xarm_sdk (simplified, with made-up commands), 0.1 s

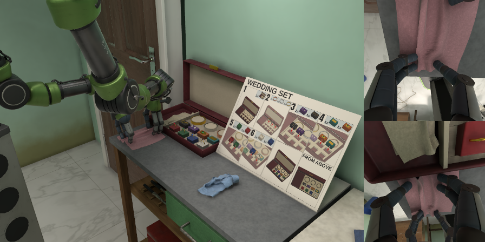R 565 -44 820, -10 3 -100, -43 -90 1, 50, tips 0 -34 145, 12 34 147, -12 33 147. L 459 5 819, 10 -3 -99, -43 -90 -2, 31, tips 0 27 145, 12 -22 146, -12 -21 146. Camera -424 -798 1514, 75 46 -47, 51 -86 -4
right.set_servo_cartesian([565.3, -44.5, 820.0, 179.2, 5.7, -25.4])
right.set_gripper_position(337)
right.move_thumb(0.0, -34.1, 145.2)
right.move_index(11.5, 33.6, 146.5)
right.move_middle(-11.5, 32.6, 146.8)
left.set_servo_cartesian([459.5, 5.0, 819.4, -179.1, -5.7, -25.4])
left.set_gripper_position(210)
left.move_thumb(0.0, 26.7, 144.9)
left.move_index(11.5, -21.7, 146.4)
left.move_middle(-11.5, -21.4, 146.1)

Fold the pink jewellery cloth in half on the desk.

right.set_servo_cartesian([564.4, -45.1, 830.2, 179.2, 5.7, -25.4])
right.set_gripper_position(340)
right.move_thumb(0.0, -34.2, 145.2)
right.move_index(11.5, 33.4, 146.6)
right.move_middle(-11.5, 32.6, 146.7)
left.set_servo_cartesian([458.5, 4.4, 829.8, -179.1, -5.7, -25.4])
left.set_gripper_position(209)
left.move_thumb(0.0, 27.0, 145.0)
left.move_index(11.5, -21.3, 146.4)
left.move_middle(-11.5, -21.4, 146.2)
